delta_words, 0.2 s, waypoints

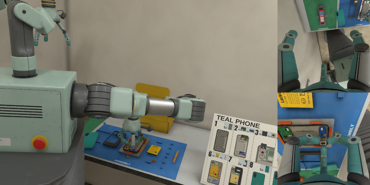R 7 626 996, 0 100 0, -77 0 -63, 22, tips 0 -19 132, 17 10 133, -16 10 132. L -398 171 1111, 0 100 0, 100 0 7, 142, tips 0 82 147, 71 -41 147, -71 -41 147. Base. Camera 666, 2 33 94, 100 -7 0

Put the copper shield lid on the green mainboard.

R right 83 near 42 cw 7 close 1t500500500i500499500m500500500 L near 1 tipaway 0 B500500500
